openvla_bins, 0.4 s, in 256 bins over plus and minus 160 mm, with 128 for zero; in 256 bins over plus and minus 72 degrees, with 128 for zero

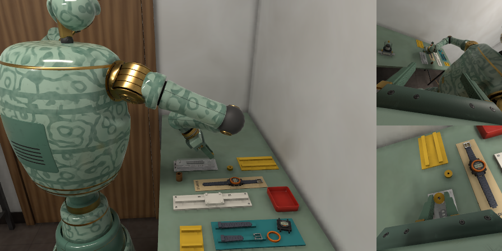R 93 120 1231, 61 70 38, 6 43 -90, 25. L -443 -302 1278, 80 49 -33, -39 1 -92, 110. Base. Camera 1499, 0 -90 -43

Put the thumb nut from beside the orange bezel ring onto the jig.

129 130 130 128 128 127 42 128 128 128 128 128 128 255 128 128 128
